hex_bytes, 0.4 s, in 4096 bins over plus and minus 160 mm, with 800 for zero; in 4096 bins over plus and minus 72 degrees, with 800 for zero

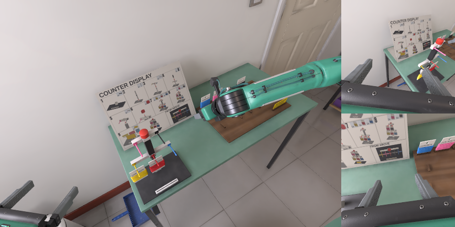R 83 557 500, -32 77 55, 87 0 50, 73. L -342 415 153, 8 40 91, 99 9 -13, 110. Base. Camera 1515, -8 74 67, 99 11 0

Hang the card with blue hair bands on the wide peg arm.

9EEC70AAA80080080055B8048057FE800800800000800800800
